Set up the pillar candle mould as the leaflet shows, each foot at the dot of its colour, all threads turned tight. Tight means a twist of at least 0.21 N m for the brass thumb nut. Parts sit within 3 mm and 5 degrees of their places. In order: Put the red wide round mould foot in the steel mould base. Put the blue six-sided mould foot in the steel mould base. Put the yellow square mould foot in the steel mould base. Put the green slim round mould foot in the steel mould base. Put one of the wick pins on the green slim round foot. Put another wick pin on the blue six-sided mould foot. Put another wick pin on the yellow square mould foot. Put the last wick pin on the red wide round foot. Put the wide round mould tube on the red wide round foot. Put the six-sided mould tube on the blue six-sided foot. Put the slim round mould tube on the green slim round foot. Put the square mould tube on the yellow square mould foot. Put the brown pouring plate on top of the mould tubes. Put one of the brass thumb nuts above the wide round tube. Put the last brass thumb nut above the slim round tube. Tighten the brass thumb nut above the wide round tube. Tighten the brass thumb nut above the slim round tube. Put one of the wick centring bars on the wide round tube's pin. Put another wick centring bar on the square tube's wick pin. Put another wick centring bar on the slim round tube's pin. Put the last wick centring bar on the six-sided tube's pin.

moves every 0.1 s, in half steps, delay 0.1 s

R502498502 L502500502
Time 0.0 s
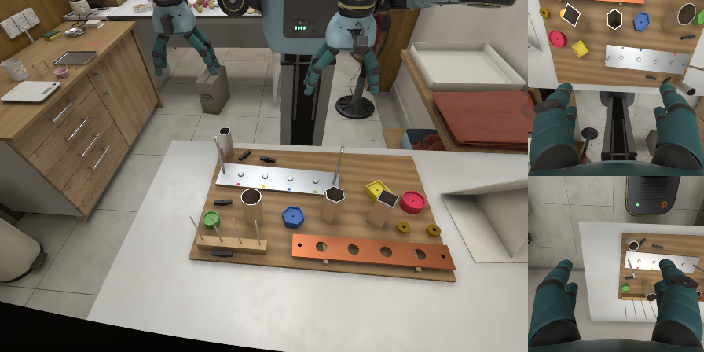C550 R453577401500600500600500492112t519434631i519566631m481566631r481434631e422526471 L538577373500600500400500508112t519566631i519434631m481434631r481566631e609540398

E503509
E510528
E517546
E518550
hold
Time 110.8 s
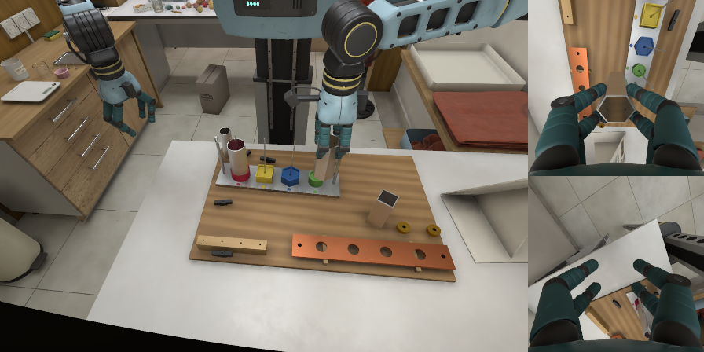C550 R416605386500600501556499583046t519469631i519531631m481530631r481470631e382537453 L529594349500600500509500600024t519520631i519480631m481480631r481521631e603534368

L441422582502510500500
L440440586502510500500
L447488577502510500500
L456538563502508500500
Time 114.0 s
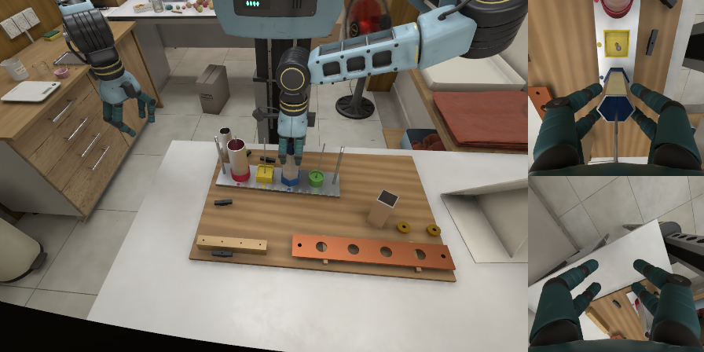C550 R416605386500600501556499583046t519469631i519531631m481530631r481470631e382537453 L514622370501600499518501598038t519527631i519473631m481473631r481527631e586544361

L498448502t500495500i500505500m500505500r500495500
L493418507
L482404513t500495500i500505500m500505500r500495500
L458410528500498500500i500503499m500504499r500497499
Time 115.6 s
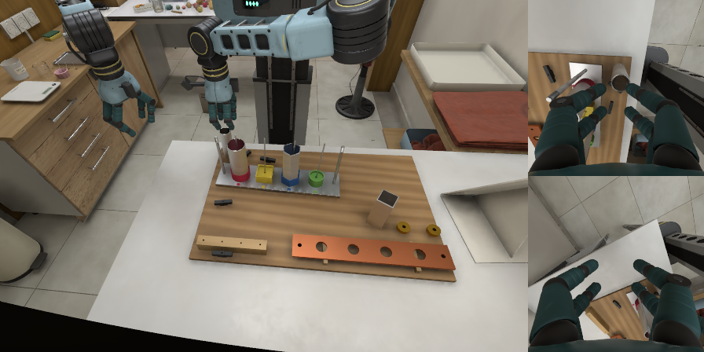C550 R416605386500600501556499583046t519469631i519531631m481530631r481470631e382537453 L470617399501600500508500600025t519520631i519479631m481479631r481520631e537546366

hold
hold
L502500502500500502500
hold
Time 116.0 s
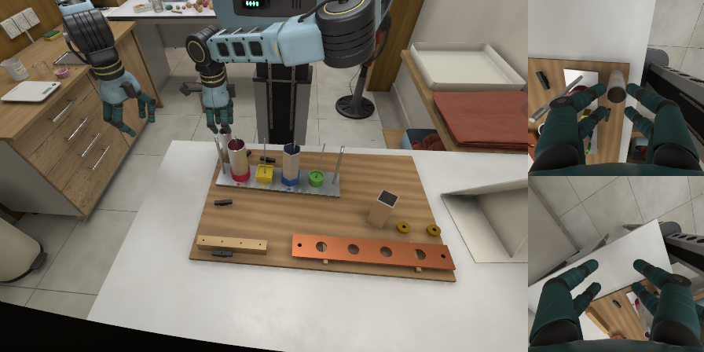C550 R416605386500600501556499583046t519469631i519531631m481530631r481470631e382537453 L468621400501600500508500600025t519520631i519479631m481479631r481520631e535548367

L502502502
L502518502
L504536501500500502500t500499500
L505548503t500496499i500505499m500505499r500495499
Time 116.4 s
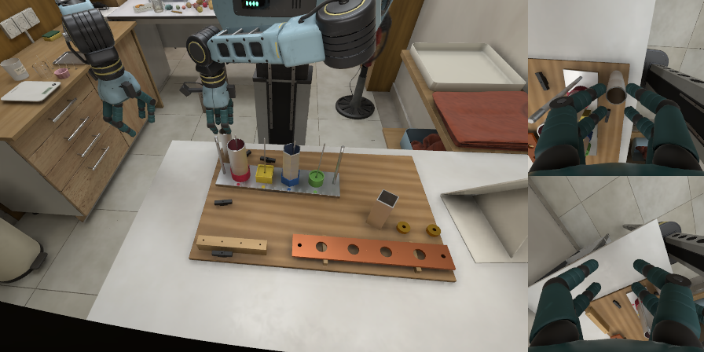C550 R416605386500600501556499583046t519469631i519531631m481530631r481470631e382537453 L468622400500600500508500600025t519520631i519479631m481479631r481520631e535549367

L505546503t500498500i500503500m500503500r500498500
L502532502t500497499i500505499m500505499r500496499
Lt500501500i500499500m500499500r500501500
Lt500500501i500499501m500499501r500500501
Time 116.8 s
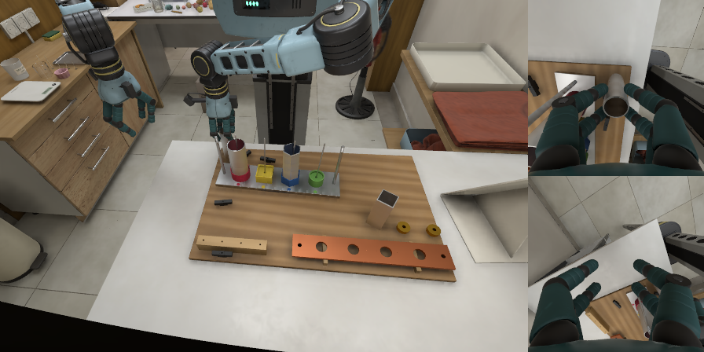C550 R416605386500600501556499583046t519469631i519531631m481530631r481470631e382537453 L468629400500600500508500600019t519518631i519482630m481482631r481518630e535552368

Lt500496501i500503501m500503501r500497501
hold
Lt500494500i500505500m500505500r500495500
Li500505500r500495500
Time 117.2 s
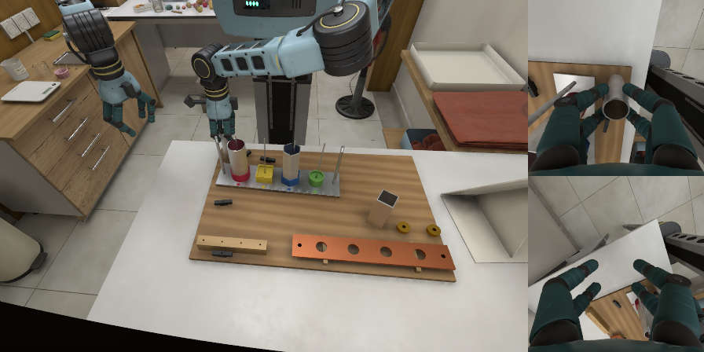C550 R416605386500600501556499583046t519469631i519531631m481530631r481470631e382537453 L468630400500600500508500600015t519515632i519484631m481484631r481516631e535553368

Lt500498499i500502499m500503499r500498499
Lt500495497i500507497m500508497r500494497
Lt500492496i500511495m500513495r500489495
Lt500491496i500513494m500514494r500487494
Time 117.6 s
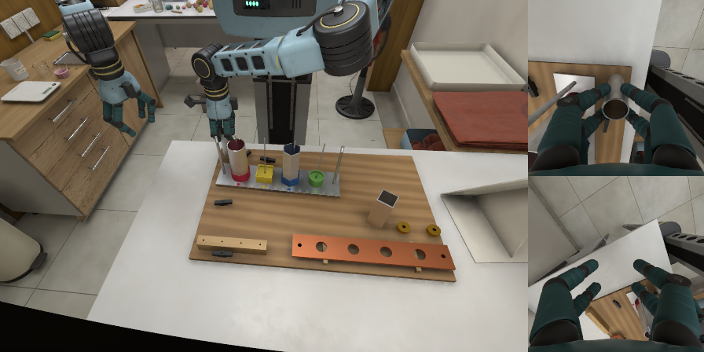C550 R416605386500600501556499583046t519469631i519531631m481530631r481470631e382537453 L468630400500600500508500600011t519513631i519486631m481485631r481514631e535553368

L502496502i500512495
L502488502
L502480502t499494498
L502476502
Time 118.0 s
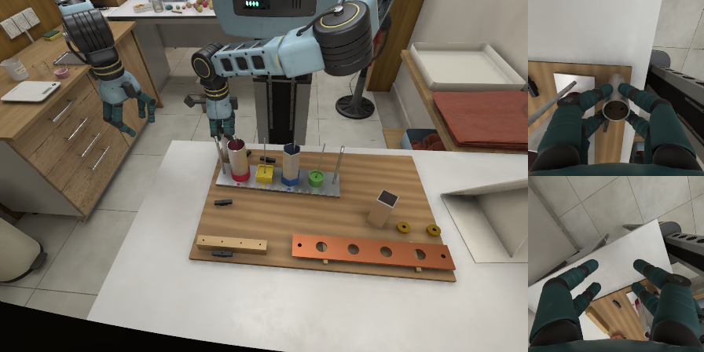C550 R416605386500600501556499583046t519469631i519531631m481530631r481470631e382537453 L468629400500600500508500600005t520510630i519488630m481487631r481513630e535552368

L502476502
L502482502
hold
hold
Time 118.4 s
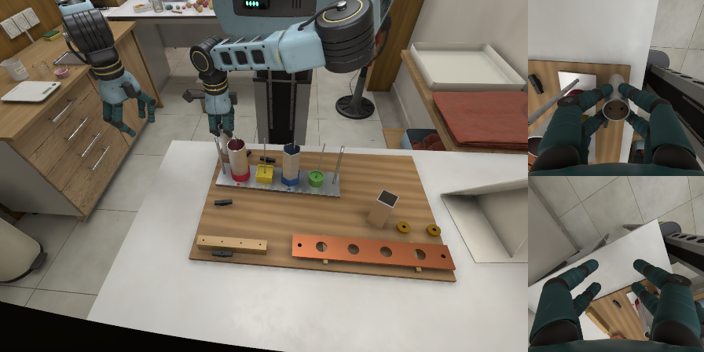C550 R416605386500600501556499583046t519469631i519531631m481530631r481470631e382537453 L468626400499600500508500600006t520510630i519488630m481487630r481513630e535551367

hold
L521484492
L542466482
L569444467
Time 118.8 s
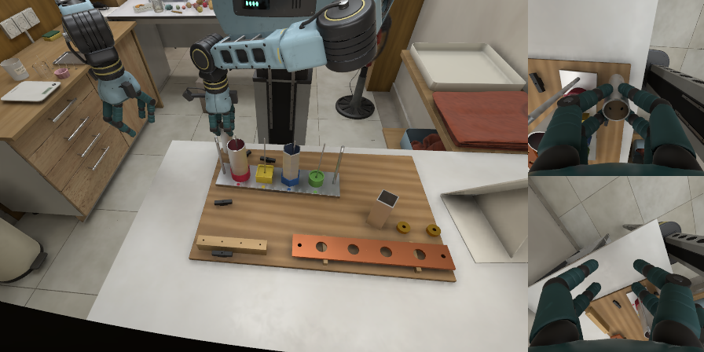C550 R416605386500600501556499583046t519469631i519531631m481530631r481470631e382537453 L470624399499600500508500600006t520510630i519488630m481487630r481513630e536550367

L588430460
L599422454
L603418451
L603418451
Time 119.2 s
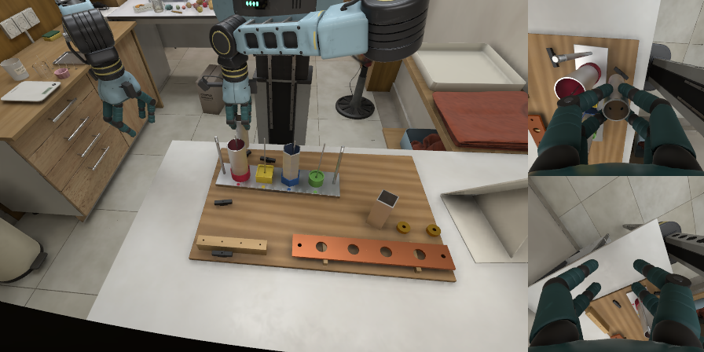C550 R416605386500600501556499583046t519469631i519531631m481530631r481470631e382537453 L484612392498600500508500600006t520510630i519488630m481487630r481513630e550543360

L603418451
L603416451
L603416451499500496500
L603416451
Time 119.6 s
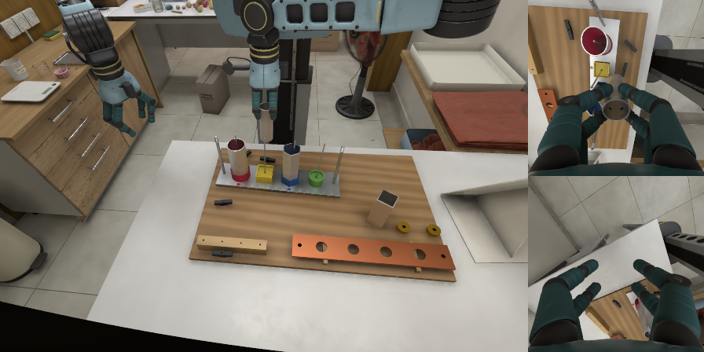C550 R416605386500600501556499583046t519469631i519531631m481530631r481470631e382537453 L501598383498600500508500600006t520510630i519488630m481487630r481513630e571535358

L603418451
L605422451
L605434451
L601472451
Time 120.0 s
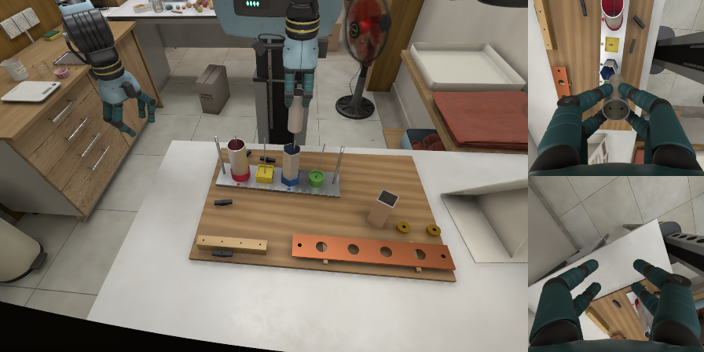C550 R416605386500600501556499583046t519469631i519531631m481530631r481470631e382537453 L518584374499600499508501600005t520510630i519488630m481487630r481513630e592528363

L590518457
L564564470
L534594484e523538514
L511608494e498536498
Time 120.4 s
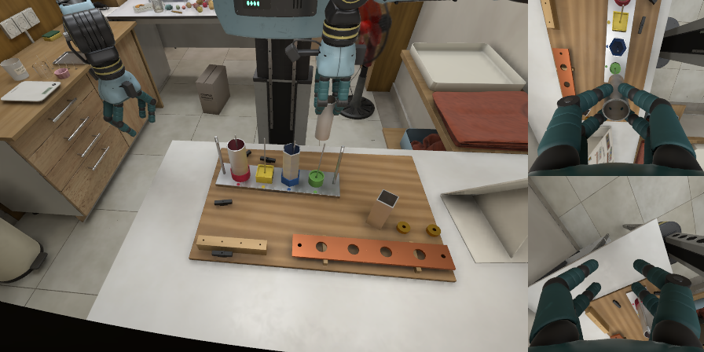C550 R416605386500600501556500583046t519469631i519531631m481530631r481470631e382537453 L532588367499600500508500600005t520510630i519488630m481487630r481513630e608531372

L500614500500500498500
L496612503
L497606505
L499590504
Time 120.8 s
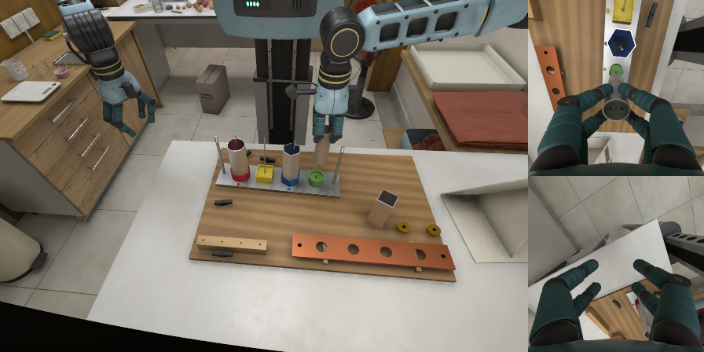C550 R416605386500600501556499583046t519469631i519531631m481530631r481470631e382537453 L532607366500600500508500600005t520510630i519488630m481487630r481513630e607537371

L501570504
L500542502
hold
hold
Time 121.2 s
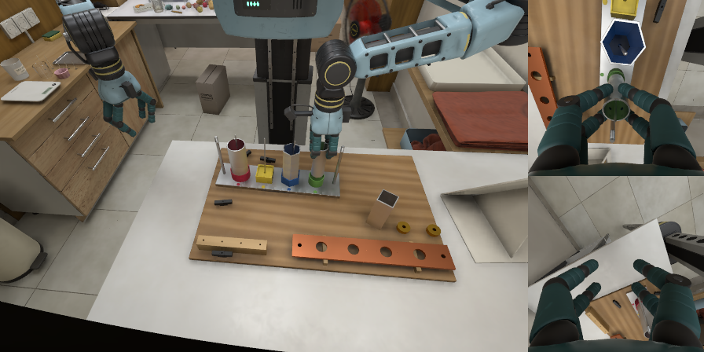C550 R416605386500600501556500583046t519469631i519531631m481530631r481470631e382537453 L532618366500600500508500600005t520510630i519488630m481487630r481513630e605543370

hold
hold
L500508502500500498500
L500514502
L500520502
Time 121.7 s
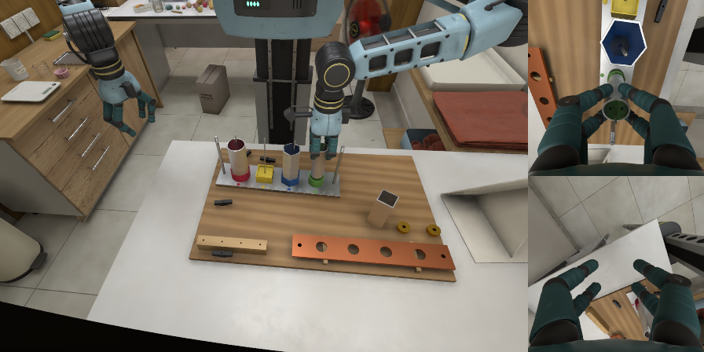C550 R416605386500600501556499583046t519469631i519531631m481530631r481470631e382537453 L532619367501600500508500600005t520510630i519488630m481487630r481513630e605544370

L500518502
L500512502
hold
hold
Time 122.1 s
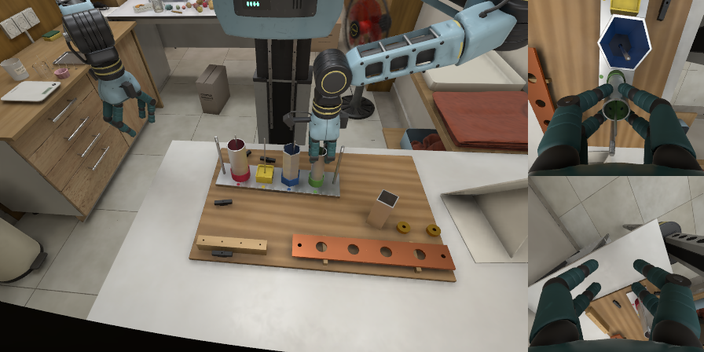C550 R416605386500600501556499583046t519469631i519531631m481530631r481470631e382537453 L531622367501600500508500600005t520510630i519488630m481487630r481513630e604545370

L502500502
hold
Li500510496r500489496
L502498502t499498498i500506497m500507497r500493497
Lt499505501i500497500m500498500r500501500
Lt499510501i500491501m500492501r500507501
L500498502t499510501i500490501m500492501r500508501
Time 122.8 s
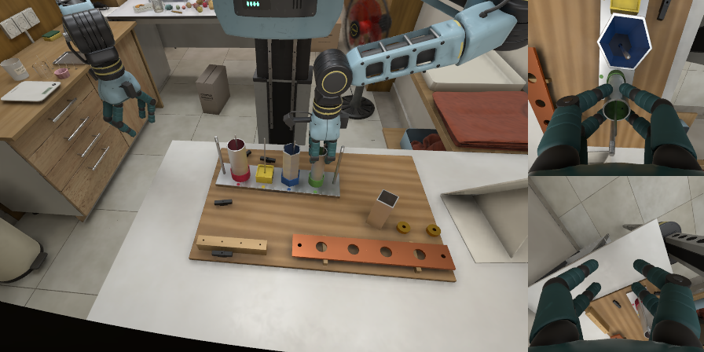C550 R416605386500600501556499583046t519469631i519531631m481530631r481470631e382537453 L532622366501600500508500600010t519513630i519487630m481486631r481514630e604545370

Lt499509500i500491501m500492500r500508500
Lt500503500i500496500m500496500r500504500
Li500499500m500499500r500501500
L502496502t500499500i500501500
L502476502
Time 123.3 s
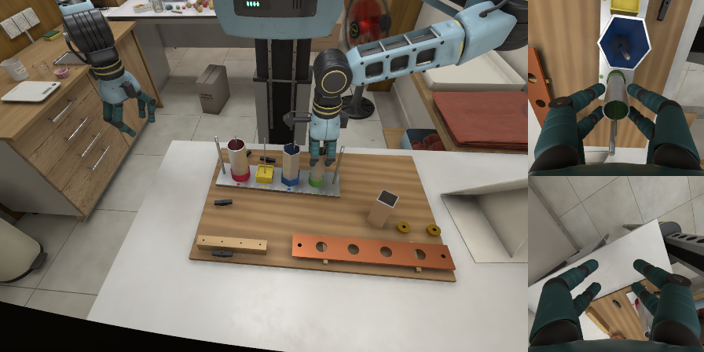C550 R416605386500600501556499583046t519469631i519531631m481530631r481470631e382537453 L532622367501600500508500600028t519522631i519478631m481478631r481522631e604545370

L502452502t500502500i500498500m500498500r500502500
L502426500
L508412497500498500500
L526422477500496500500
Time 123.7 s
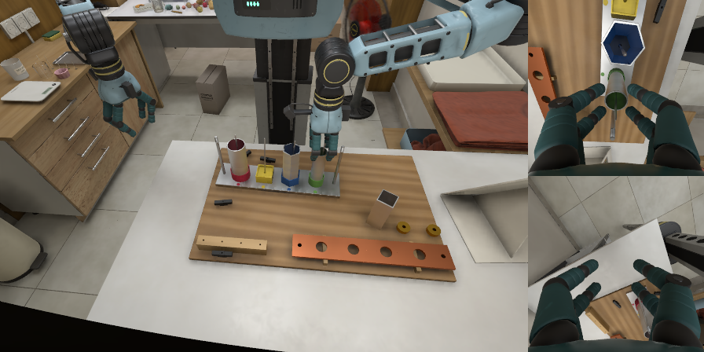C550 R416605386500600501556499583046t519469631i519531631m481530631r481470631e382537453 L532615366501600500508500600029t518523631i519477631m481477631r481523631e605542370

L551444456500492500500m500499500r500501500
L575478434500488500500
L588504423500486500500
L595520418500486500500e542498543
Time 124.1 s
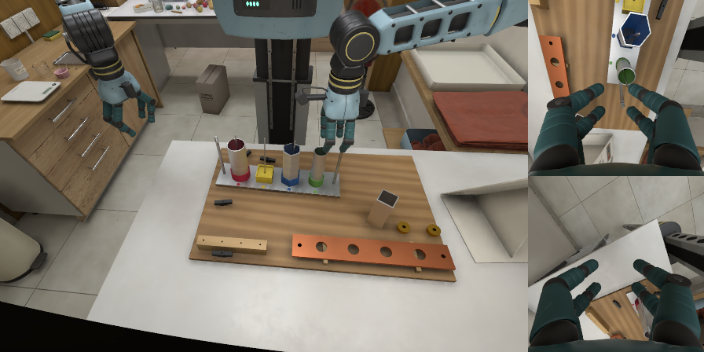C550 R416605386500600501556499583046t519469631i519531631m481530631r481470631e382537453 L538605360500600500504500600031t519524631i519476631m481476631r481524631e612538375

L595526418500486500500e535498538
L595526416500486500500
L591528419500486500500
L577538433498488500500
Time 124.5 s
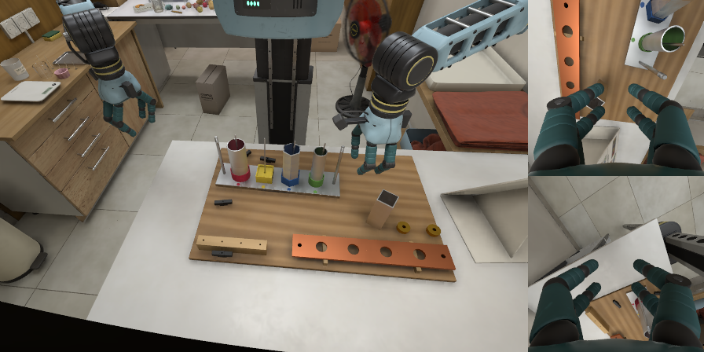C550 R416605386500600501556500583046t519469631i519531631m481530631r481470631e382537453 L554609345500600500495499600031t519524631i519476631m481476631r481524631e619538382

L558550451498490500500
L534554472
L514550489
L504534499
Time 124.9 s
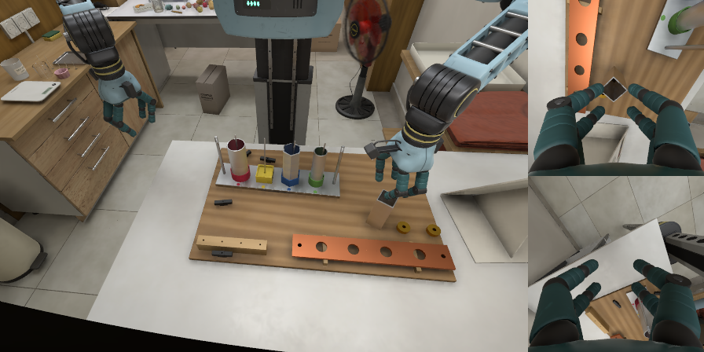C550 R416605386500600501556500583046t519469631i519531631m481530631r481470631e382537453 L565616335499600501489499599031t519524631i519476631m481476631r481524631e621540384

L500516502
hold
hold
hold
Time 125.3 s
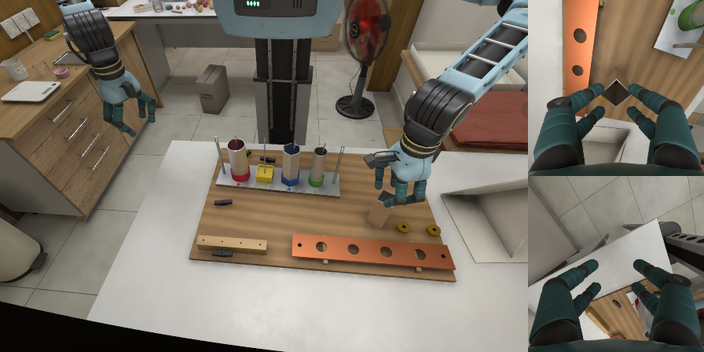C550 R416605386500600501556500583046t519469631i519531631m481530631r481470631e382537453 L566621335499600500489500599031t519524631i519476631m481476631r481524631e620541383

hold
hold
L498500502
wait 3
L500518502
L500536502500500498500m500501500
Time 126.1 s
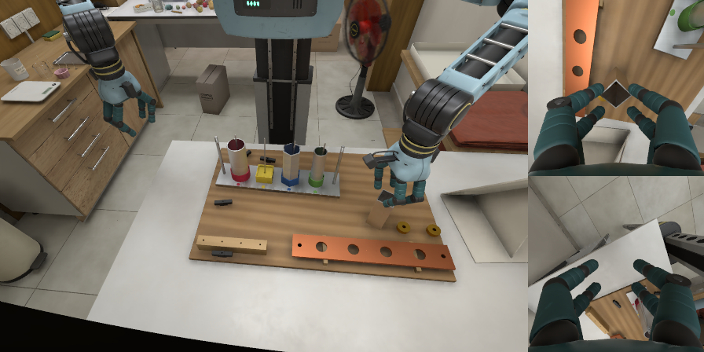C550 R416605386500600501556499583046t519469631i519531631m481530631r481470631e382537453 L565621335499600500489500599031t519524631i519476631m481476631r481524631e620541383

L500550502t500497500i500505499m500506499r500494499
L502548502i500502500m500503500r500497500
L501534504t500497499i500505499m500505499r500495499
Lt500501500i500499500m500500501r500501500
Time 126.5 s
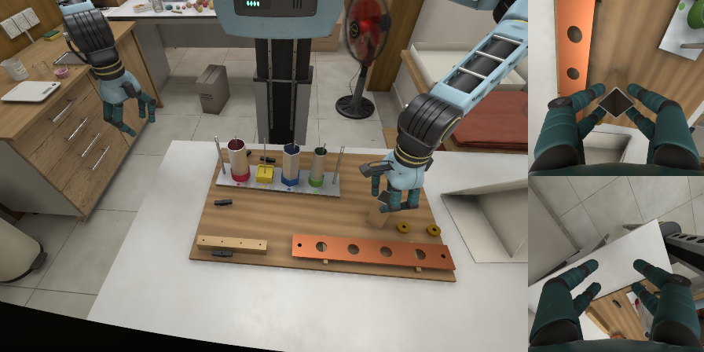C550 R416605386500600501556500583046t519469631i519531631m481530631r481470631e382537453 L565628335500600500489500599027t519522631i519479630m481479631r481521631e618543382

Lt500500501i500500501m500499500r500501500
Lt500497501i500503501m500504501r500497501
Lm500505500
Lt500494500i500505500
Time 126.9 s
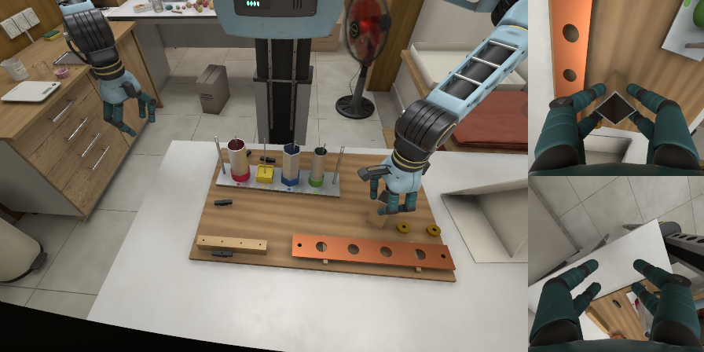C550 R416605386500600501556500583046t519469631i519531631m481530631r481470631e382537453 L565630335500600500489500599025t519521631i519479631m481480631r481521631e618544381

Lt500497500i500505500m500501500r500495500
Lt500497499i500504499m500505499r500496499
Lt500495498i500508497m500510497r500491497
Lt500492497i500513495m500516494r500487495
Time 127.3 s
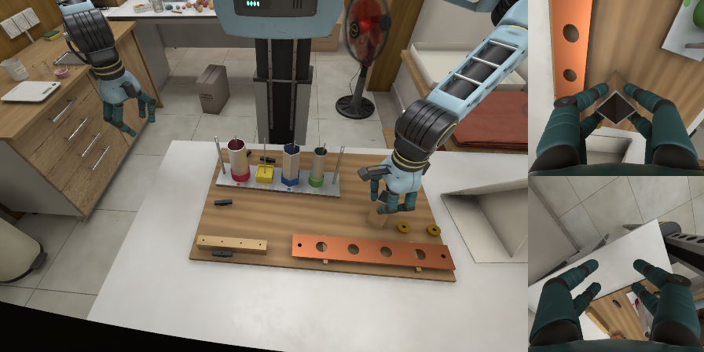C550 R416605386500600501556499583046t519469631i519531631m481530631r481470631e382537453 L565630335500600500489500599019t519517632i519482632m481482632r481518632e618544381

Lt500492497i500513495
L500496502t500492497r500487495
L500488502m500513495
L500480502
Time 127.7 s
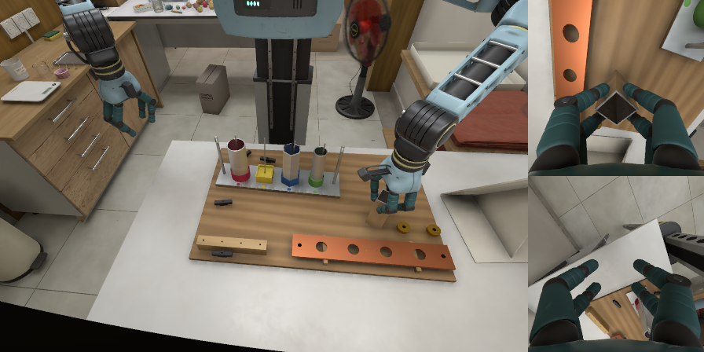C550 R416605386500600501556499583046t519469631i519531631m481530631r481470631e382537453 L565630335500600500489500599016t519516631i519484631m481485631r481517631e618544381

L500474502
L502476502
L500482502
hold
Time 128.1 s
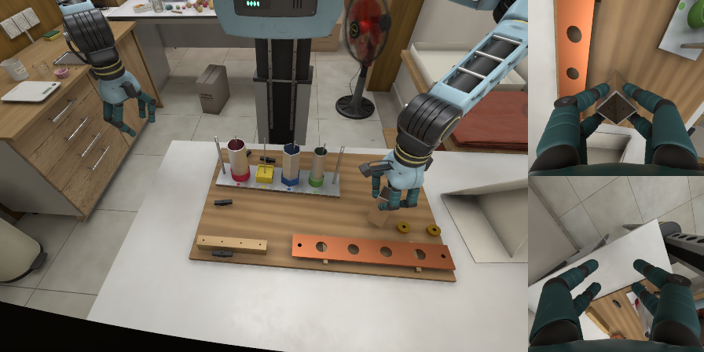C550 R416605386500600501556499583046t519469631i519531631m481530631r481470631e382537453 L566626335500600500489500599016t519516631i519484631m481484631r481516631e619543382

hold
hold
L496474503500498500500
L487450508500496500500
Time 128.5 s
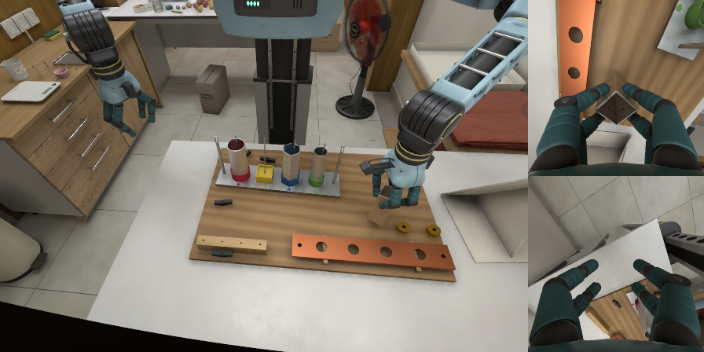C550 R416605386500600501556499583046t519469631i519531631m481530631r481470631e382537453 L565625335500600500489500599016t519516631i519484631m481484631r481516631e619543382

L463428521500492500500e502476498
L438422538500488500500e489476486
L415422548500484500500e479474473
L402426554502482500500e467482463
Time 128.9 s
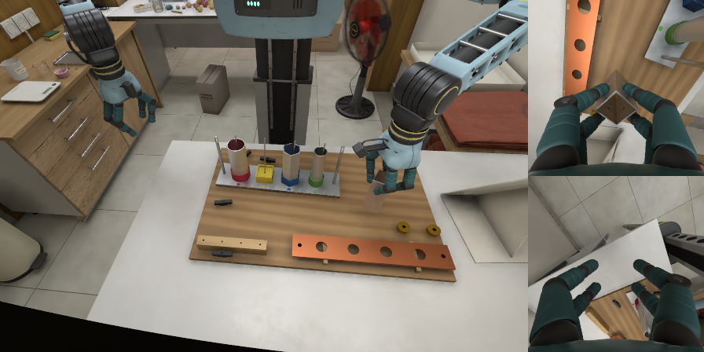C550 R416605386500600501556500583046t519469631i519531631m481530631r481470631e382537453 L558614339500600500484501599016t519516631i519484631m481485631r481516631e619540382

L398430557502480500500e457480455
L397430559502480500500
L396428557500478500500
L397430559500480502500
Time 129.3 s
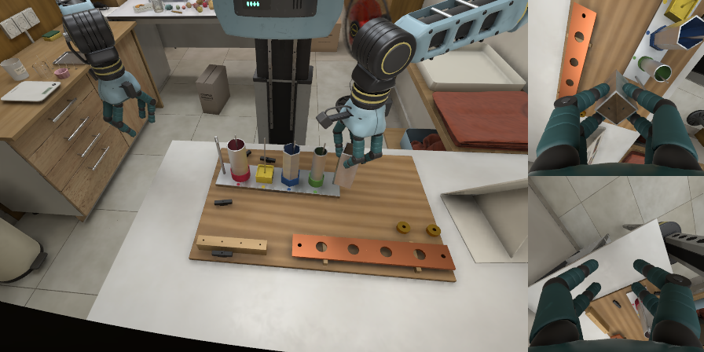C550 R416605386500600501556499583046t519469631i519531631m481530631r481470631e382537453 L541601348501600500472500596016t519516631i519484631m481485631r481516631e613536376

L397430559500480502500
L397430559502480502500
L396430557502478500500
L396432557502478500500
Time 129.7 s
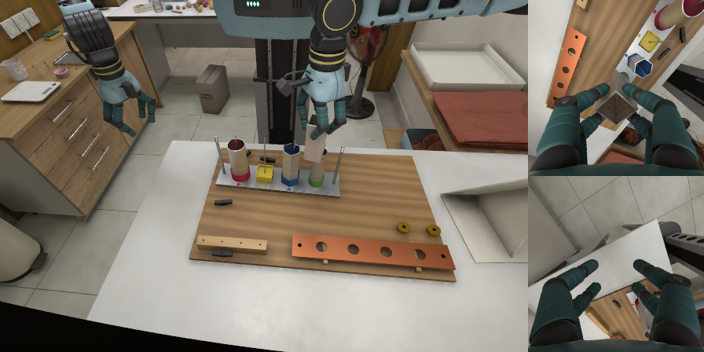C550 R416605386500600501556500583046t519469631i519531631m481530631r481470631e382537453 L523589358501600500461500592016t519516631i519484631m481485631r481516631e601532367

L395442559500478500500e396460466
L397458559500480502500
L406498555500482502500
L423540546500484502500
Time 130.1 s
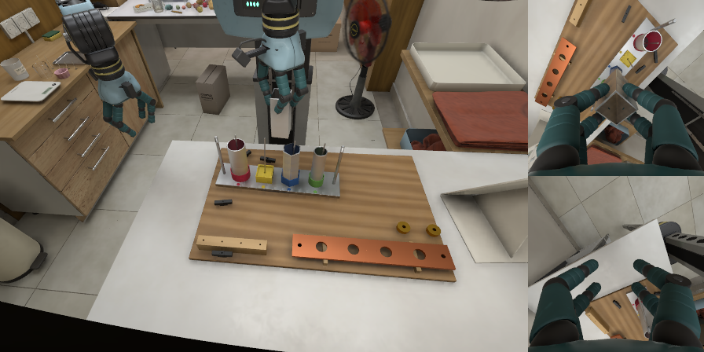C550 R416605386500600501556499583046t519469631i519531631m481530631r481470631e382537453 L505580368501600500449501586016t519516631i519484631m481485631r481516631e583525360

L450580529
L475600517
L493608507
L501610504
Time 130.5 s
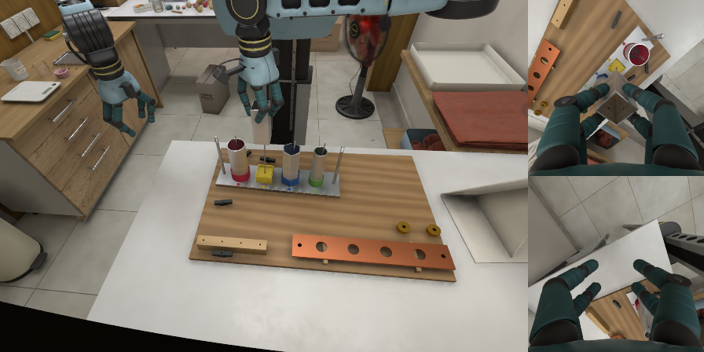C550 R416605386500600501556499583046t519469631i519531631m481530631r481470631e382537453 L496593373502600501444500583016t519516631i519484631m481485631r481516631e570529358

L502610502
L502604502
L504588501
L504568501
